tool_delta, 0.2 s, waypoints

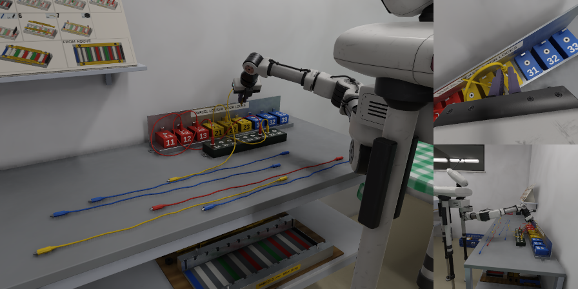R 110 354 1454, -13 77 63, 98 0 20, 11. Base. Camera 511, 0 36 93, 100 0 0

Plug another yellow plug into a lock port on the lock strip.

R481498532500501500489
